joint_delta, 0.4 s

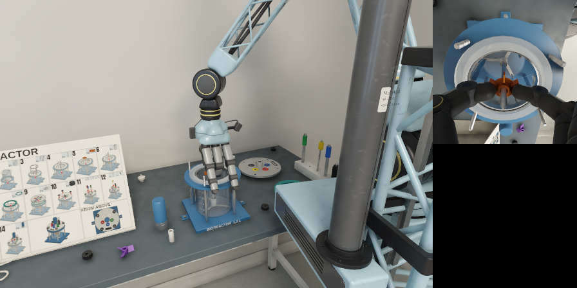R joints -12 18 43 130 -17 38 -123, 359 368 148, -1 3 -100, -99 -17 1, 23, tips 0 -25 158, 30 111 167, 0 20 160, -30 113 167. Torso joints 452. Base. Camera -378 473 535, 92 -15 -37, -18 -98 -4

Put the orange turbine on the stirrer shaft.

R500499500500500500500498i500500500r500501499
